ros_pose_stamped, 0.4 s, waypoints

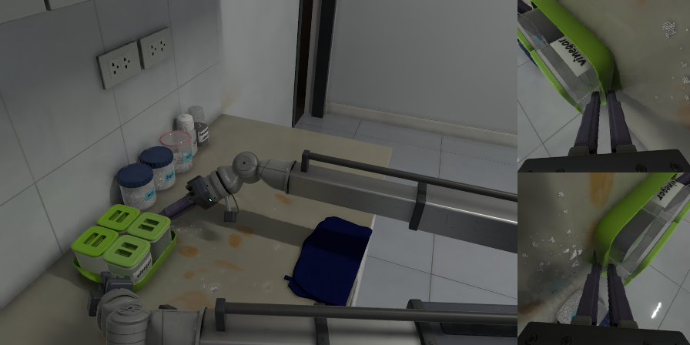R 668 672 32, 10 89 -45, -39 45 80, 10. L 529 801 31, 88 16 -45, -48 36 -80, 11. Camera -50 722 639, 76 -31 -57, -38 -93 1
right_pose: {position: {x: 0.6683, y: 0.6718, z: 0.0320}, orientation: {x: -0.147, y: 0.838, z: 0.504, w: 0.146}}
right_gripper: {position: 0.0104}
left_pose: {position: {x: 0.5287, y: 0.8007, z: 0.0314}, orientation: {x: -0.516, y: 0.677, z: -0.236, w: 0.469}}
left_gripper: {position: 0.0109}

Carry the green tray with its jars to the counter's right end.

right_pose: {position: {x: 0.6683, y: 0.6721, z: 0.0668}, orientation: {x: -0.148, y: 0.839, z: 0.503, w: 0.146}}
right_gripper: {position: 0.0076}
left_pose: {position: {x: 0.5291, y: 0.8007, z: 0.0653}, orientation: {x: -0.515, y: 0.678, z: -0.235, w: 0.469}}
left_gripper: {position: 0.0078}
